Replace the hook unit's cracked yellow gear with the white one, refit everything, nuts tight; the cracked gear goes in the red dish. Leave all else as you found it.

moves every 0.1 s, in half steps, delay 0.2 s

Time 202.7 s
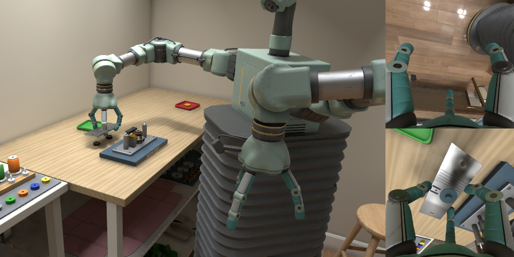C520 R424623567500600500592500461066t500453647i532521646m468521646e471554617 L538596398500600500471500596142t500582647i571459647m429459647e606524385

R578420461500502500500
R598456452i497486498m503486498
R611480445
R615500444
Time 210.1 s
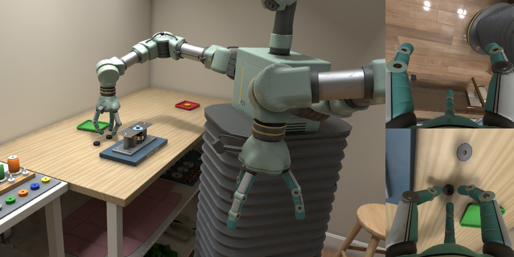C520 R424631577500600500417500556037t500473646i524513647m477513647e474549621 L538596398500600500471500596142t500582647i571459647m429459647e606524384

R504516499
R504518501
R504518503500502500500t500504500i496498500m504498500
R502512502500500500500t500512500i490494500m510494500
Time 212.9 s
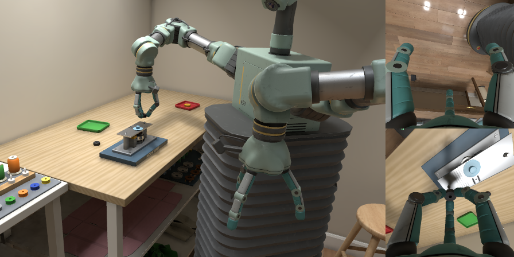C520 R461607566500600500401500489018t500484646i516509646m486508646e485535631 L538596398500600500471500596142t500582647i571459647m429459647e606524384

hold
hold
R502498500500492500500
R502502502500486500500
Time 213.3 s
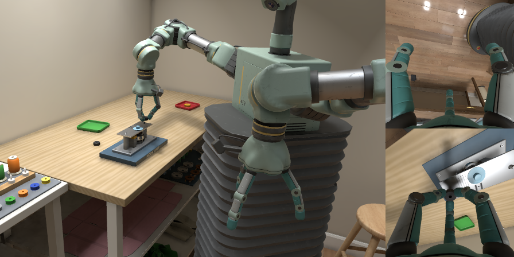C520 R462610565500600500402500480018t500484646i516509646m486508646e484536630 L538596398500600500471500596142t500582647i571459647m429459647e606523384

R502510502500486500500
R502516502
R504514501
hold
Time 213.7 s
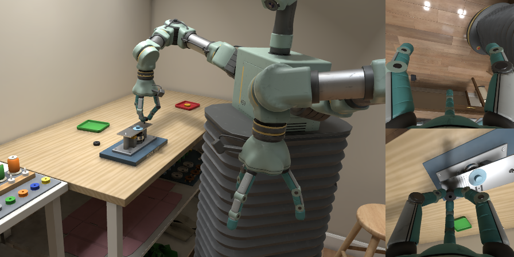C520 R462611566500600500404500473018t500484646i516509646m486508646e484537630 L538596398500600500471500596142t500582647i571459647m429459647e606523384

hold
hold
hold
R502496500500546500500t500510496i485490491m515493492
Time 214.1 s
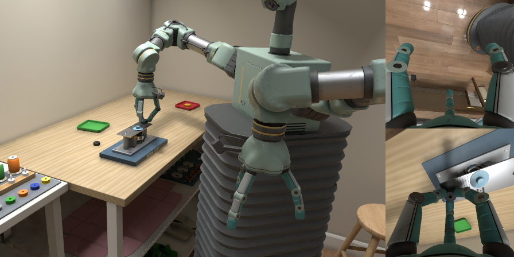C520 R462613566500600500404500473018t500484645i516509646m485509646e484538630 L538596398500600500471500596142t500582647i571459647m429459647e606523384

R502496500500592500500
R502496500500628500500
R502498500500640500500
R502496500500642500500e498514502
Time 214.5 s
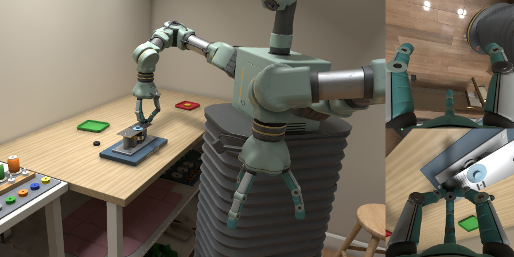C520 R462613566500600501400500502018t500484646i516508646m486509646e484538630 L538596398500600500471500596142t500582647i571459647m429459647e606523384

R502496500500644502500t500510495i483492491m514492492
R502496502500644502500
R500496502500644502500
R500496502500642500500
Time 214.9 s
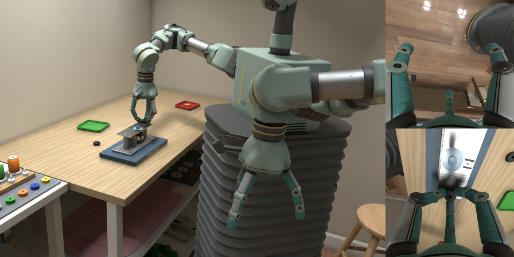C520 R462613565500600501433500575018t500483646i517508646m486509646e483541631 L538596398500600500471500596142t500582647i571459647m429459647e606524384

R500496502500642500500e498514502
R500496502500644500500
R500496502500644502500
R502496502500644502500
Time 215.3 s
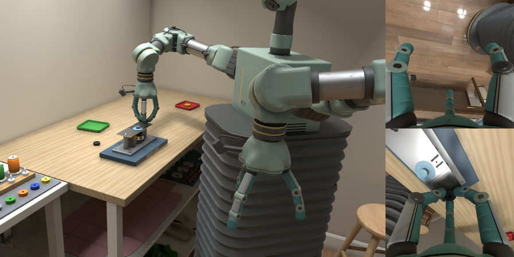C520 R462613565501600500509500600018t500483646i516508646m486508646e483544631 L538596398500600500471500596142t500582647i571459647m429459647e606524384

R502496502500644500500e500510502
R502496502500644500500
R501496504500644500500
R501496504500642500500
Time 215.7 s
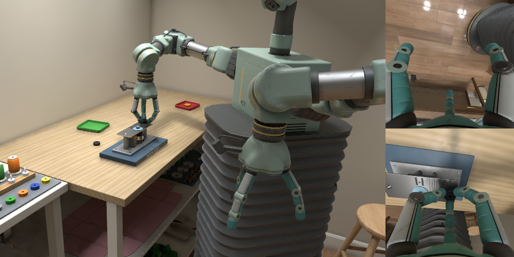C520 R462613565500600500580500560018t500483646i516508646m486508646e483547632 L538596398500600500471500596142t500582647i571459647m429459647e606524384

R501496504500644500500
R502496502500644500500
R504496503500644500500
R504496503500642500500e498512500
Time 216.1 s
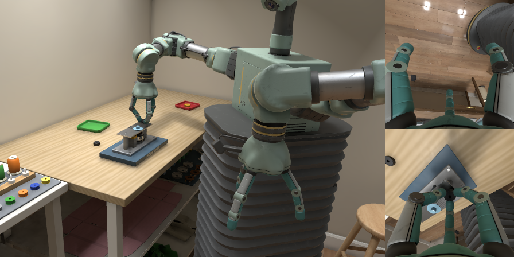C520 R461613565500600500598500482018t500483646i516508646m485508646e483550632 L538596398500600500471500596142t500582647i571459647m429459647e606524385

R504496503500642500500
R504496503500644500500
R504496503500644500500
R504496503500644500500
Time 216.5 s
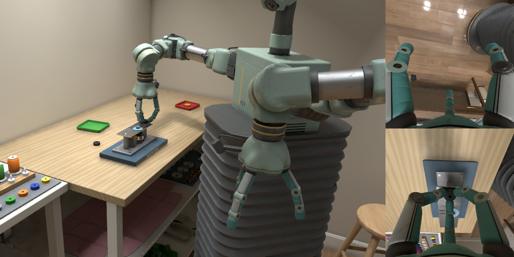C520 R461613565500600500554500416018t500483646i516508646m485508646e483552633 L538596398500600500471500596142t500582647i571459647m429459647e606524385

R504496501500636500500t501511494i484493491m514492492
R504496501500600500500
R504496501498560500500t501508496i488494493m510494494e499504496
R502494500498528500500t500503499i496498498m504498498
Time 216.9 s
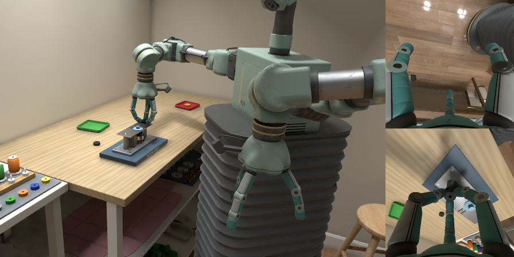C520 R461613565499600500476500403018t500483646i516508646m485508646e483556632 L538596398500600500471500596142t500582647i571459647m429459647e606524385

R502494500500506500500t500499500i501500500m500501500
R502496500500460500500t500498500i502501500m499501500
R502496500500410500500t500497500i503501500m498502500
R502498500500374500500t500496500i503502500m497502500
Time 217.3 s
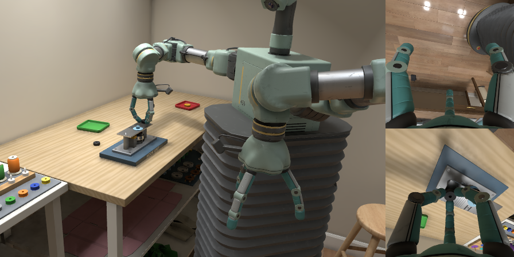C520 R461613565500600500459500409021t500482646i517509646m484509646e483556633 L538596398500600500471500596142t500582647i571459647m429459647e606524385

R502498500500360500500t500495500i503502500m496503500
R502498500500356500500e500478500
R502498500500356500500m498501500
R502498502500356500500m499500500
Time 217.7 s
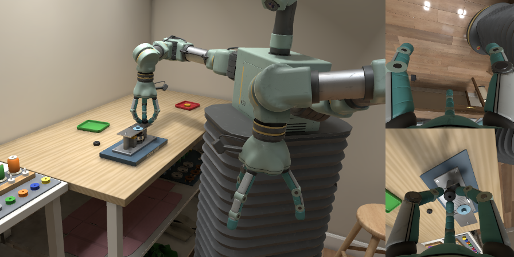C520 R462612565500600500527500404029t500477646i520511646m481512646e483554633 L538596398500600500471500596142t500582647i571459647m429459647e606524384

R502498502500356500500
R502498502500354500500
R502498500500354500500
R502496500500354500500e497478493
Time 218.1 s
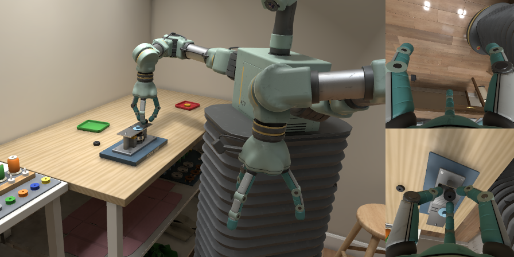C520 R462612565500600500589500455032t500476646i521512646m479512646e483551632 L538596398500600500471500596142t500582647i571459647m429459647e606524384

R502496500500354500500
R502498502500356500500
R502498502500356500500
R502498502500356500500
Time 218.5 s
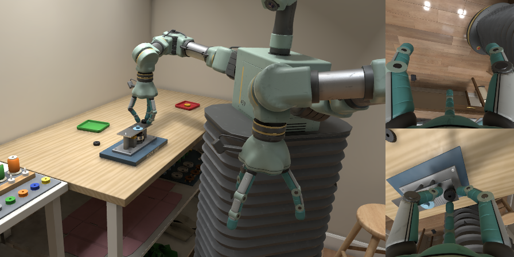C520 R462612565501600500593499537032t500476646i521512646m479512646e483548632 L538595398500600500471500596142t500582647i571459647m429459647e606524384

R502496500498354500500e499480494
R502498500498354500500
R502498500500354500500
R502498502500356500500
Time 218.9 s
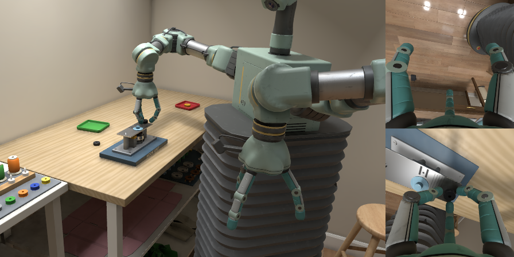C520 R462612565501600500535499594032t500476646i521512646m479512646e483545632 L538596398500600500471500596142t500582647i571459647m429459647e606524384

R502498502500356500500
R502498502500356500500
R502498502500354500500e501480496
R502498500500354500500
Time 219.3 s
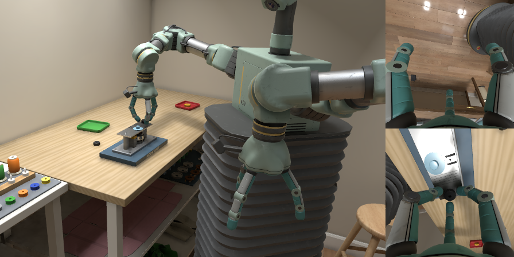C520 R462612565500600500454500589032t500476646i521512646m479512646e483543631 L538596398500600500471500596142t500582647i571459647m429459647e606524384

R502498500500356500500
R502498500500356500500
R502498502500362500500t500503500i497499500m503498500
R500498502500394500500t500510500i490495500m510494500
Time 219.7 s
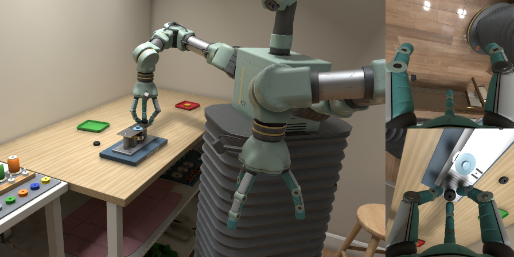C520 R462612565500600501403500525032t500476646i521512646m479512647e483540630 L538596398500600500471500596142t500582647i571459647m429459647e606524384

R502498502500434500500t500510500m510494500
R502498500500470500500t500510501i491495500m509495500
Rt500501498i497498497m503499497
Rt500505495i491494493m510495492
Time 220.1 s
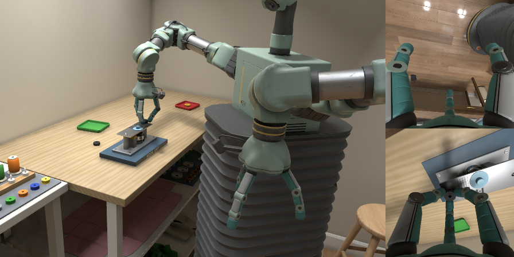C520 R462612565499600500405500468020t500482647i516510648m484508648e484538630 L538596398500600500471500596142t500582647i571459647m429459647e606524384

Rt500510492i486490489m517492488
Rt500510494i487490491m516493490
Rm515494492
hold
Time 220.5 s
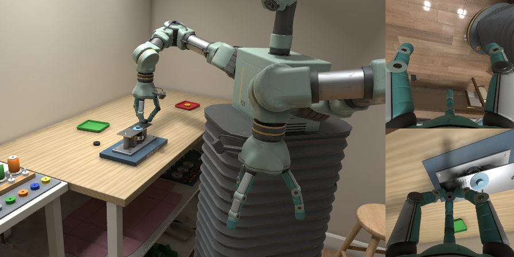C520 R461613565500600500406500466018t500482645i515509646m485507645e484538630 L538596398500600500471500596142t500582647i571459647m429459647e606524384

Rt500509496
R504492499
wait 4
R504492499500546500500i488490493m515495493e498496498
R504494499500592500500e498500500
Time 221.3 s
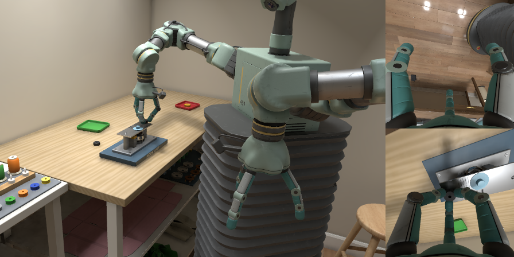C520 R461613565500600500406500466018t500482645i515509645m485507646e484538630 L538595398500600500471500596142t500582647i571459647m429459647e606524385

R502494498500630500500
R502494498500642500500
R502494498500646500500
R502494498500648502500i486492492m513492493
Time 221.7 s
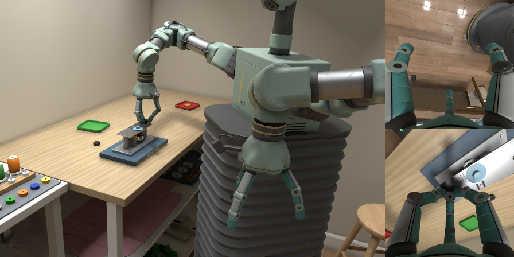C520 R462613565500600501400500505018t500482645i516508646m486509646e483538630 L538595398500600500471500596142t500582647i571459647m429459647e606524385

R502494498500648502500
R502494498500646502500
R502494500498646500500e500512502
R502494500500646500500i485493492m512491493
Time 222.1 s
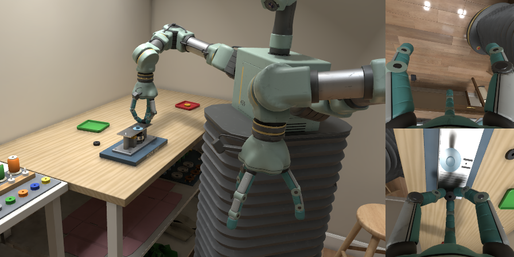C520 R462613565500600501437499577018t500482645i516508646m486510646e483541631 L538595398500600500471500596142t500582647i571459647m429459647e606524385

R502494500500646500500
R502494500500646500500
R502494500500646502500
R502494500500646502500
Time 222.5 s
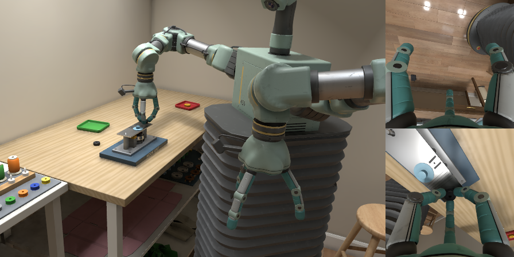C520 R462613565501600500515500599018t500482645i516508646m486509646e483544631 L538595398500600500471500596142t500582647i571459647m429459647e606524384

R502494500500644500500
R502494500500644500500e498510500
R502494500500646500500
R502494500500646500500
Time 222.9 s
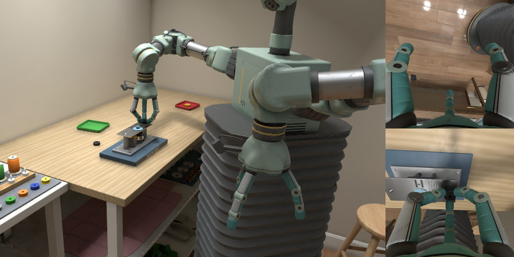C520 R462613565500600500584500555018t500482645i516508646m486508646e483548632 L538596398500600500471500596142t500582647i571459647m429459647e606524384

R502494500500646500500
R504494501500644500500
R504494501500644500500
R504494501500646500500e498512500
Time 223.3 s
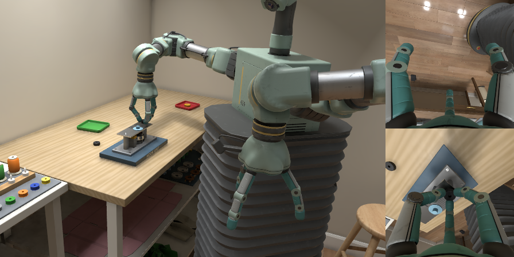C520 R462613565500600500597500474018t500482645i516508646m486508646e483550632 L538596398500600500471500596142t500582647i571459647m429459647e606524385

R504494501500646500500
R504494501500646500500
R504494501500644500500
R504494501500638500500
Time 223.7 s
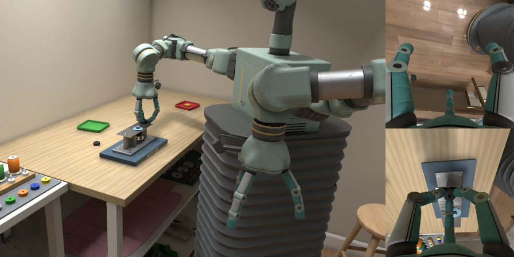C520 R461613565500600500545500411018t500482645i515508646m485508646e483553632 L538595398500600500471500596142t500582647i571459647m429459647e606524385

R504494501500602500500
R504494501500562500500t500508496i489495494m510495494
R504494501500528500500t500503499i496498498m503498498
R504494499500506500500t500499500i501500500m499500500
